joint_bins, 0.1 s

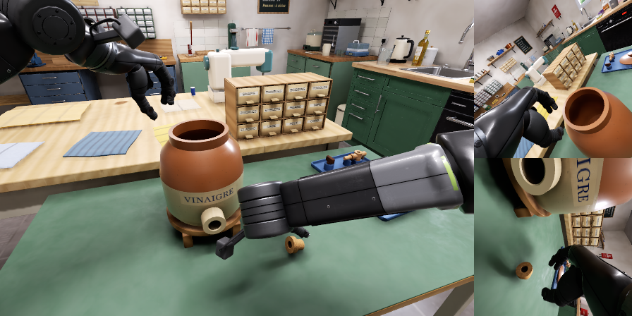R joints 128 14 -120 103 -119 84 -118, 569 -105 88, 18 -65 -74, 96 27 0, 45, tips 15 17 125, 24 77 126, 7 76 125, -10 41 66, -21 39 60. L joints 125 43 -81 85 81 -68 29, 638 186 327, 29 -9 -95, -91 29 -30, 36, tips 15 -21 124, 24 -72 125, 7 -73 125, -10 -40 66, -21 -39 59. Torso joints 166. Base. Camera 187 6 470, 86 5 -50, 5 -100 -1

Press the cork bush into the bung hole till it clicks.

124 127 126 130 122 126 131 117 128 128 128 128 128 128 128 128 128 128 128 128 128 128 128 128 128 128 128 128 128 128 95 128 128 128 128 128 128 128 128 128 128 128 128 128 128 128 128 128 128 128
